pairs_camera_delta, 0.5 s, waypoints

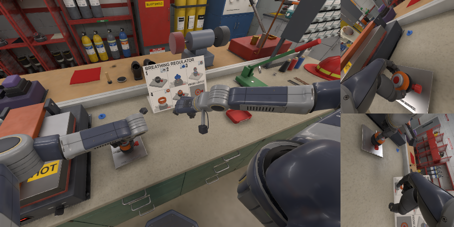R 65 8 628, 11 31 94, -96 -21 19, 33, tips 15 13 125, 15 80 125, 6 43 74, -10 40 66, -21 39 60. L -219 143 640, 0 67 74, 95 23 -21, 52, tips 16 -12 124, 24 -79 125, 6 -80 126, -10 -43 56, -22 -42 51. Base. Head -22 47. Camera 653, 0 -68 -74

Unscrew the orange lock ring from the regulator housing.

R: position x=+0 y=+0 z=-1 rotation rx=+0.1 ry=+0.0 rz=+0.0 thumb thumb_x=+0 thumb_y=+0 thumb_z=-1 index index_x=+0 index_y=+0 index_z=+0 middle middle_x=+0 middle_y=+0 middle_z=+0 ring ring_x=+0 ring_y=+0 ring_z=+0 little little_x=+0 little_y=+0 little_z=+0 | L: position x=+0 y=+0 z=-2 rotation rx=-0.1 ry=-5.7 rz=-5.7 grip=-15 thumb thumb_x=-1 thumb_y=-11 thumb_z=-1 index index_x=-1 index_y=+6 index_z=+0 middle middle_x=+0 middle_y=+6 middle_z=-1 ring ring_x=+0 ring_y=+0 ring_z=+0 little little_x=+1 little_y=+1 little_z=+1 | base forward=+0 left=+0 turn_left=+0.0
